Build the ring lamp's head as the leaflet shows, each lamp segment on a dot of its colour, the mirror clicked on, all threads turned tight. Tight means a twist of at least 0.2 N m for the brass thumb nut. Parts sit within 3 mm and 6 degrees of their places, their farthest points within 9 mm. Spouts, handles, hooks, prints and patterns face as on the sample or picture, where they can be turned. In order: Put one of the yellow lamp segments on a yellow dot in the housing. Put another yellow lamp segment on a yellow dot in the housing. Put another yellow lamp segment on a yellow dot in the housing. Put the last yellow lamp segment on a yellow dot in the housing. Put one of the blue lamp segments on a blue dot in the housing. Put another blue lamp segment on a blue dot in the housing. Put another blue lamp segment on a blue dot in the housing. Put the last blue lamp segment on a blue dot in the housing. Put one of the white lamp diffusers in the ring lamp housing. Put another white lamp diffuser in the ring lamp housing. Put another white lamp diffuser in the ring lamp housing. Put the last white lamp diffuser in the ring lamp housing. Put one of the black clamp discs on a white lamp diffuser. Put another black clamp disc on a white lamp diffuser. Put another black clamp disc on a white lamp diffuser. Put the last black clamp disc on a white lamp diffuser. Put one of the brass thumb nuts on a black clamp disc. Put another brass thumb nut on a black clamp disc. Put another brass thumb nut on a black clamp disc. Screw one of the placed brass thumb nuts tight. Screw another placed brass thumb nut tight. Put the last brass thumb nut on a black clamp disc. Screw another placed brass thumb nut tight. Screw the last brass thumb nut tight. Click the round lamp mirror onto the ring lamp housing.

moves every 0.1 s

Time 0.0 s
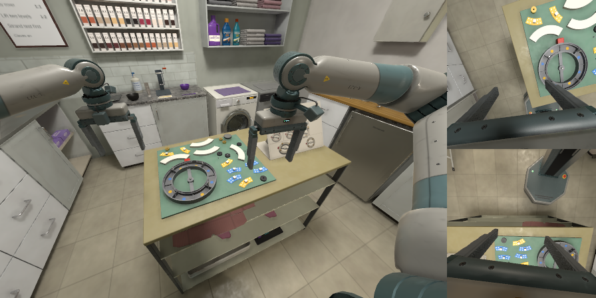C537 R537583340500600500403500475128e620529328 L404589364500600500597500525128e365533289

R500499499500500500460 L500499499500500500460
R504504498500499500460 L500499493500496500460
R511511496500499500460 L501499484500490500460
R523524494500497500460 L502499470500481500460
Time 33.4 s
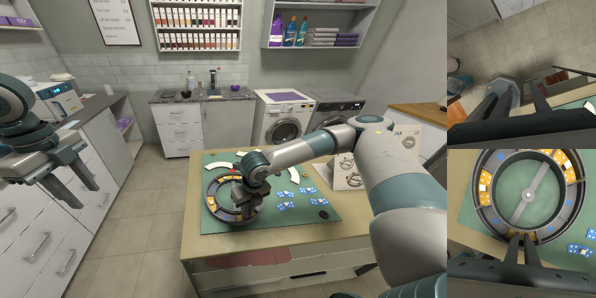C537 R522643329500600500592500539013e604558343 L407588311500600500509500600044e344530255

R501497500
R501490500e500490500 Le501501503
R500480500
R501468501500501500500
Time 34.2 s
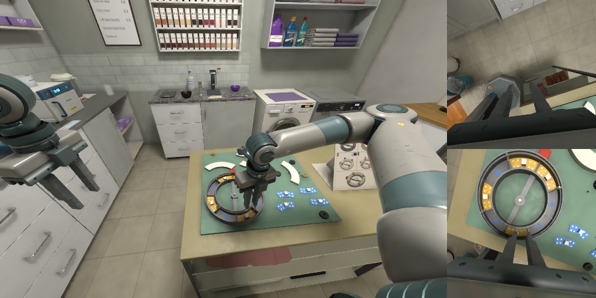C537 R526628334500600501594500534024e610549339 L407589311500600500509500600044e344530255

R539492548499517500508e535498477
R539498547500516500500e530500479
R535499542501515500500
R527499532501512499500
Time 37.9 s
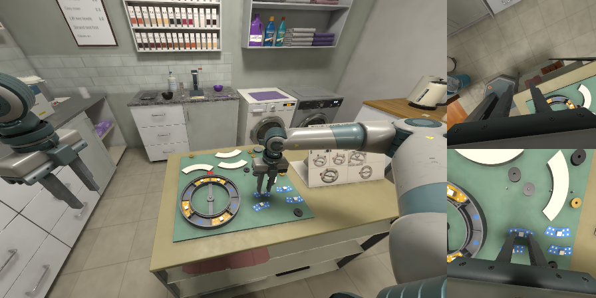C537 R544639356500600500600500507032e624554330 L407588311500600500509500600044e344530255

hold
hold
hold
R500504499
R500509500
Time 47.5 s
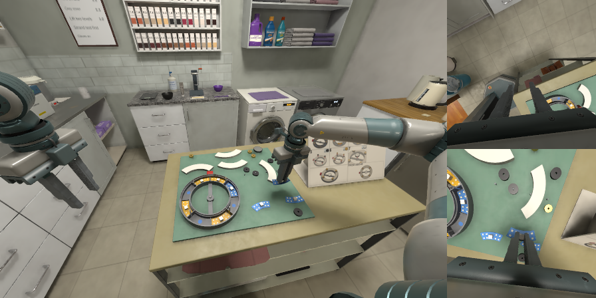C537 R560626359500600501594500533013e635550319 L407588311500600500509500600044e344530255

R431502474499464500500e455495542
R430504474499463500500e449496543
R430504473499462501500e444498542
R431504474500463501500e442497539
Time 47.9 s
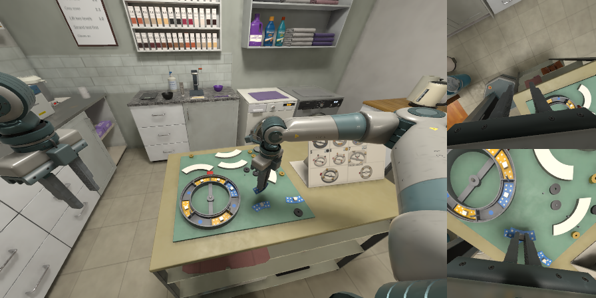C537 R536627351501600500571499570013e618548334 L407588311500600500509500600044e344530255

R435504475500465501500
R441504477500469501500
R453502482500475501500
R467501487500482501500
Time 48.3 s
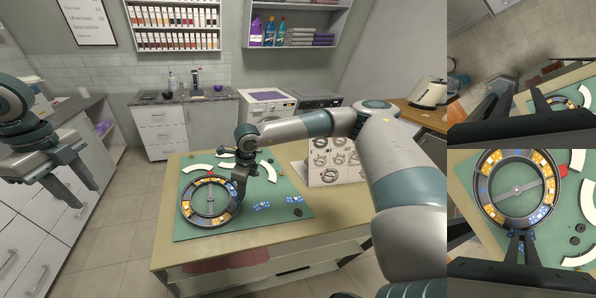C537 R516628343501600500539500592013e599548345 L407588311500600500509500600044e344530255

R482500492500490501500
hold
hold
hold
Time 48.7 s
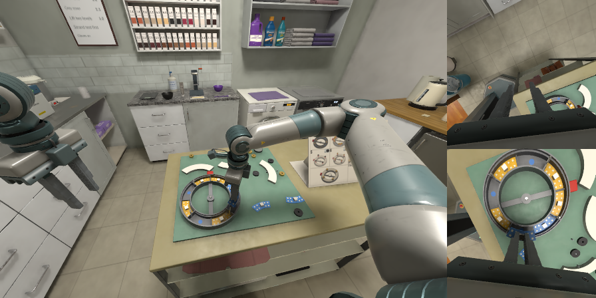C537 R511628341500600500531500595013e594548347 L407588311500600500509500600044e344530255

hold
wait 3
R502500500
hold
hold
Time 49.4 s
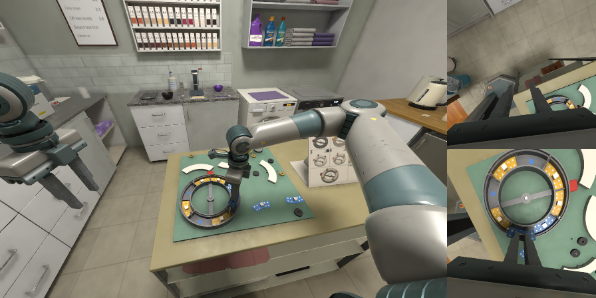C537 R511629341500600500531500595013e595548347 L407588311500600500509500600044e344530255

hold
R501507499
R501514499
R501521498
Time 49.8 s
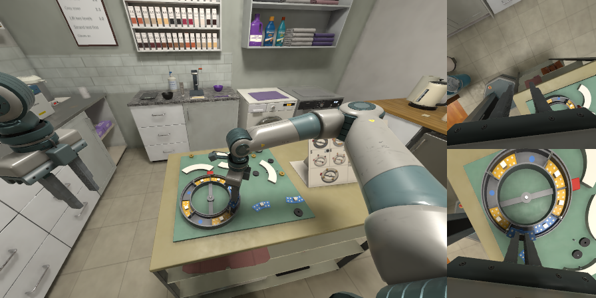C537 R511632341500600500531500595013e595550347 L407588311500600500509500600044e344530255

R500523499
R500522498
R500519499e496511502
R501516499e497508501 Le501499502
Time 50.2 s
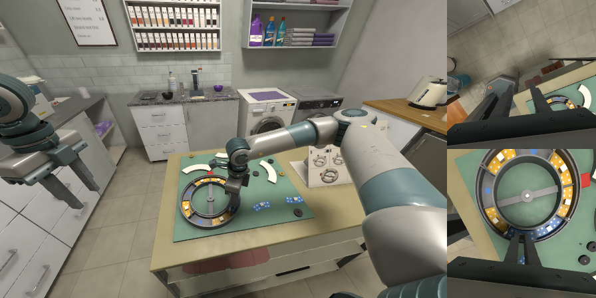C537 R511641341500600500531500595013e594556347 L407589311500600500509500600044e344531255

R501514499
hold
R500503499
hold
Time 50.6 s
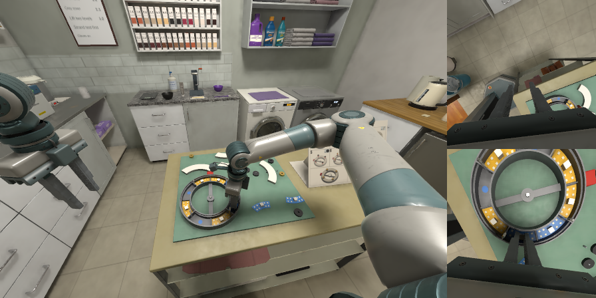C537 R511643341500600500531500595013e594556347 L407588311500600500509500600044e344530255

hold
hold
R501499499500499500511
R501497499
R501489499
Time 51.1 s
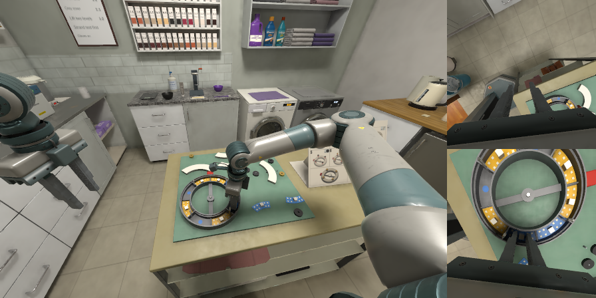C537 R511642341500600500530500595024e594556347 L407588311500600500509500600044e344530255

R501479499500501500500
R503466500500502500500
R509458500500505500500
R527463502500513500500e529478486
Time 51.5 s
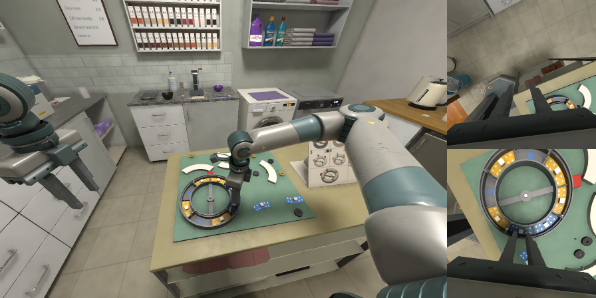C537 R513631341500600500534500594024e596551346 L407588311500600500509500600044e344530255

R545475504500523500500e544486478
R560488506500531500500e559494469
R567496507500535500508
R570501507500536500500
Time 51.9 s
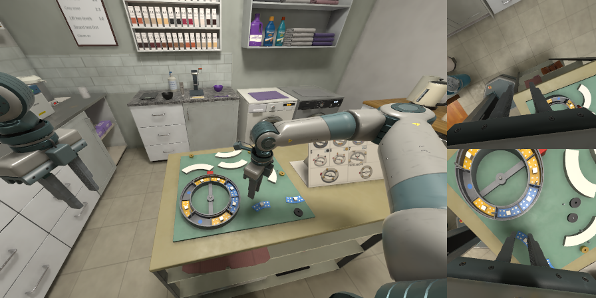C537 R532626344499600500565500576032e614547337 L407588311500600500509500600044e344529255

R570503506500537499500
R570503506500537499500
R569504506499536499500e550508452
R566508506500533500500e545508451
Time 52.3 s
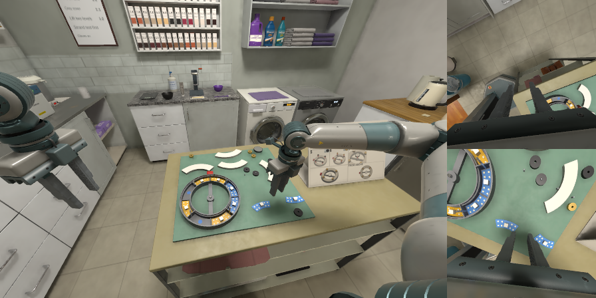C537 R556628346500600500591501541032e634551320 L407588311500600500509500600044e344530255

R561514506500529500500
R552522505500523499500
R543526504500517499500
R532524502500512499500
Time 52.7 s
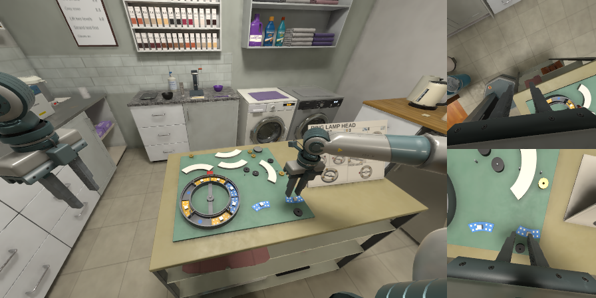C537 R574636348499600499599501515032e645555306 L407588311500600500509500600044e344529255

R523518502501508499500
R513510500
hold
hold
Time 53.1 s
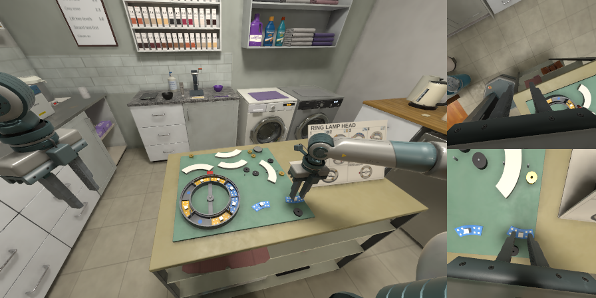C537 R579640349500600500599500510032e648557302 L407588311500600500509500600044e344529255

R499499499500500500500
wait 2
R499504499
R499509499
R499511498
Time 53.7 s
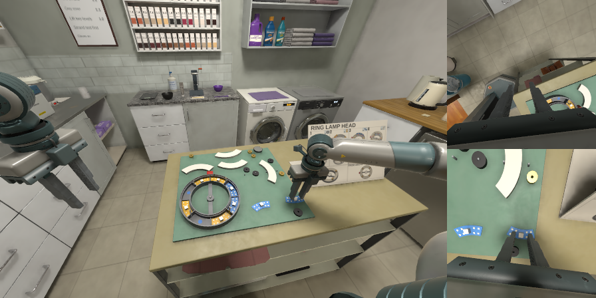C537 R578641349500600500599500510032e648557302 L407588311500600500509500600044e344529255

R499510499
hold
R500502499500500500478
hold
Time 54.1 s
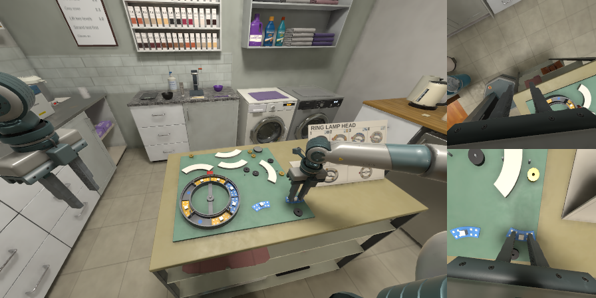C537 R578644349500600500599500510024e648558303 L407588311500600500509500600044e344529255

hold
hold
R500498499
R500489499500500500497
R499478499500500500506
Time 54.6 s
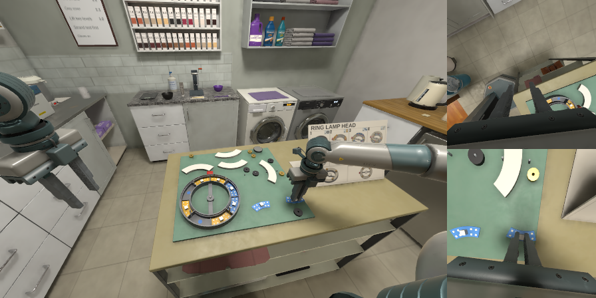C537 R578643349500600500599500510013e648558303 L407588311500600500509500600044e344529255

R498463499
R493454498500501500500
R477456493500503500500e490483514
R459466488500505500500e480484529
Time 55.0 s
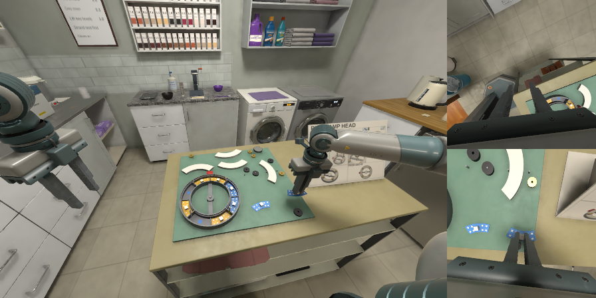C537 R576630348499600500600500509013e647554303 L407588311500600500509500600044e344529255

R442481485500506499500e469485544
R433493483499507500500e459489552
R428500481499508500500e451489556
R427502481500509501500
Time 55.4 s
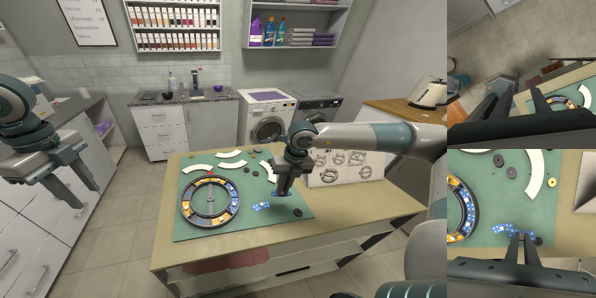C537 R554626343501600500600499501013e635550319 L407589311500600500509500600044e344530255

R427502480500509501500
R427502480500509501500
R427502480500509501500e429494548
R427502481500508501500
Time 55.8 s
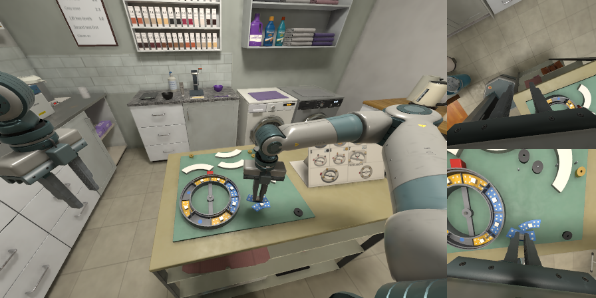C537 R529626337500600500599500490013e613547337 L407588311500600500509500600044e344529255

R427502481500508500500
R427502481500509501500
R428502481500509501500e418500526
R429502481500509501500e421501520
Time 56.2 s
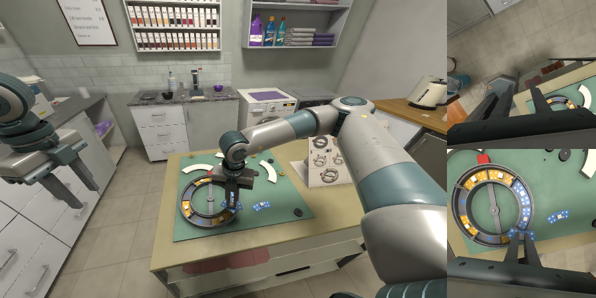C537 R504628330501600500598499480013e585547350 L407588311500600500509500600044e344529255

R433502482500508501500e425501514
R439502483500507501500e430503508
R452501487501505501500
R466501490501504501500
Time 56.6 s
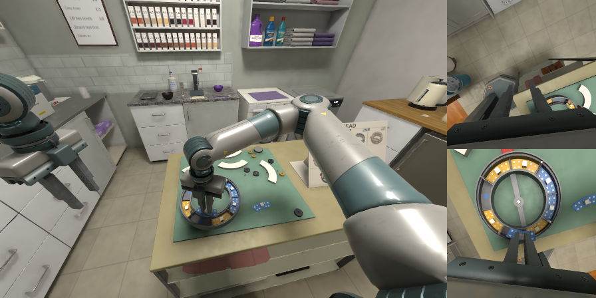C537 R482629325501600500596499471013e561547353 L407588311500600500509500600044e345530255

R482500495
hold
hold
hold
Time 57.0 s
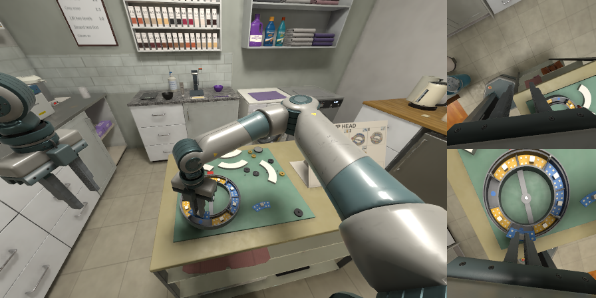C537 R477629324500600500595500469013e555547354 L407588311500600500509500600044e344529255

R501499499
hold
R501503499
R501510499
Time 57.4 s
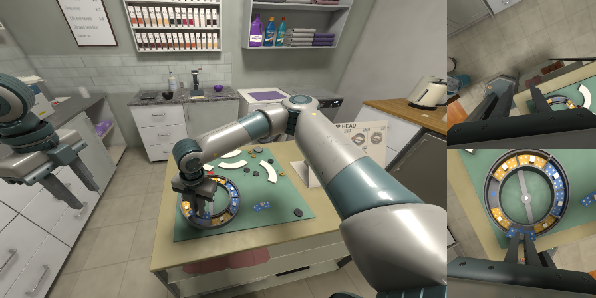C537 R477629324500600500595500469013e555547354 L407588311500600500509500600044e344530255

R501518499
R501523499
R501524499
R501521499
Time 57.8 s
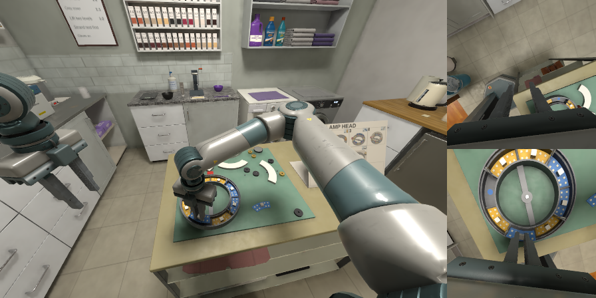C537 R477636324500600500595500469013e555552354 L407588311500600500509500600044e344530255

R501518499
R501515499
R501511499
R501506499
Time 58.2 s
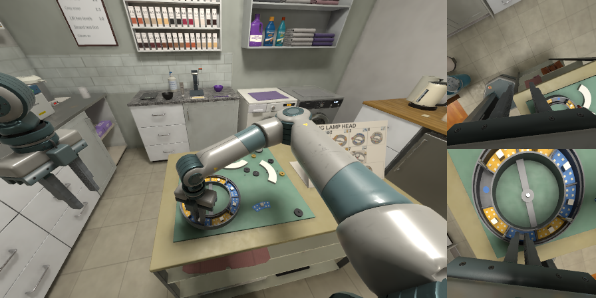C537 R477642324500600500595500469013e554557354 L407588311500600500509500600044e344530255

hold
hold
hold
R501498499500500500511
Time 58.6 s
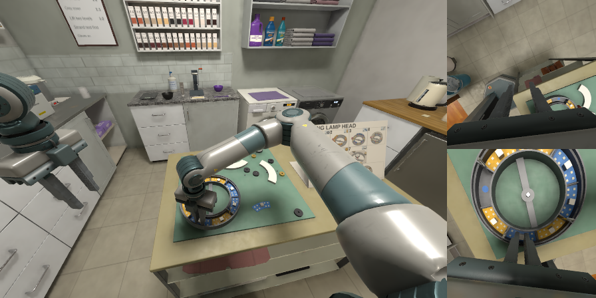C537 R477643324500600500595500469014e554557354 L407588311500600500509500600044e344530255

R501496500
R501487500
R502477500
R507463501500498500500e509474499
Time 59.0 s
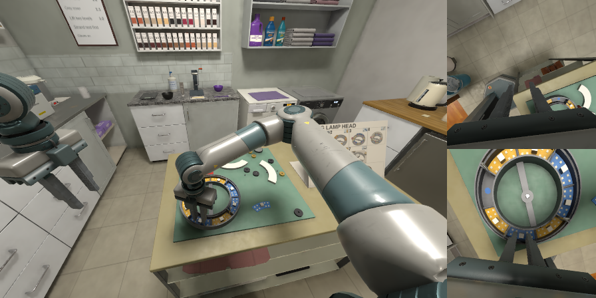C537 R477638324500600500595500469024e555555354 L407588311500600500509500600044e344530255

R515456503500496500500e518469498
R535464509500490500500e541476497
R554479514499484500500e561486494
R569493519499479500500
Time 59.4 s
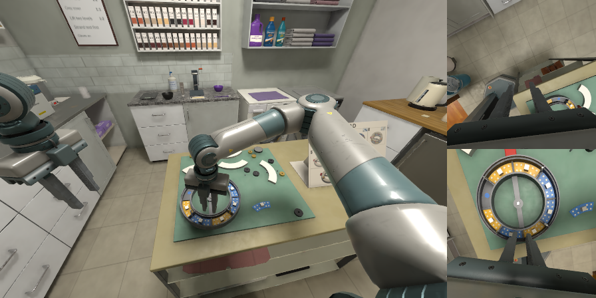C537 R490627328500600500598500482024e567546353 L407588311500600500509500600044e345529255

R574500520499477500508
R575502520500477500500
R574503520500477499500
R572507519500478499500e577506469
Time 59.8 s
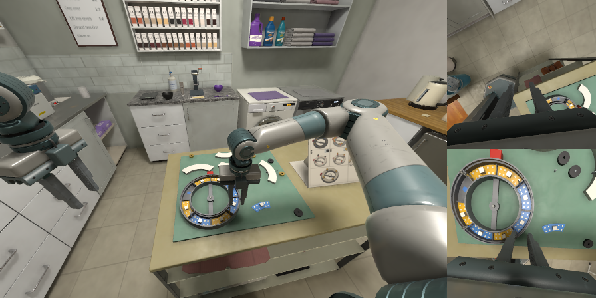C537 R515628335500600500600500510032e595548346 L407588311500600500509500600044e344529255

R568512518500480499500e569509467
R560521516500484500500e558513468
R550527513501487500500
R538527510501491499500
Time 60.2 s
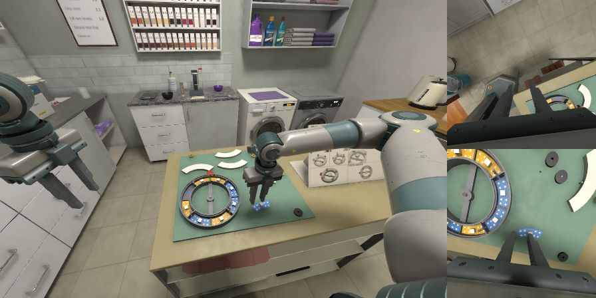C537 R535635341499600500596501529032e617552335 L407588311500600500509500600044e344529255

R526521507501494499500
R514512504
R506505501
hold
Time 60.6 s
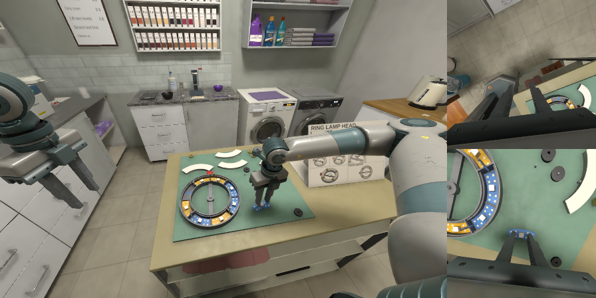C537 R540640342500600500595500532032e622555331 L407588311500600500509500600044e344529255

R501499499500500500500
hold
R500499499
R500502499
R500507499
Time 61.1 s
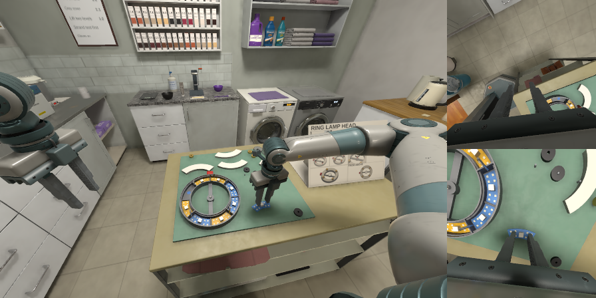C537 R540640342500600500595500532032e623555331 L407588311500600500509500600044e344529255

R500510498
R500511498
R500508499
hold
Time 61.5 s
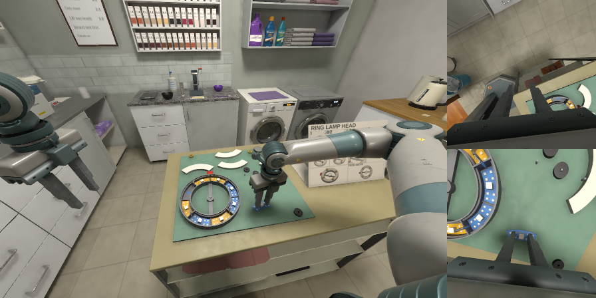C537 R540643342500600500595500532032e622557331 L407588311500600500509500600044e344529255

R500501499500500500478
hold
hold
hold
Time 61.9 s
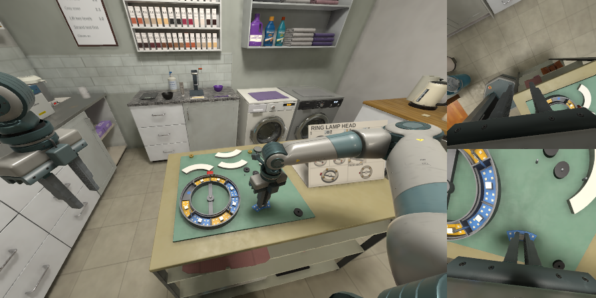C537 R540644342500600500595500532013e622557331 L407588311500600500509500600044e344529255

R500494499
R500484499500500500497
R499469500500499500506e501484499
R497455500e498476500
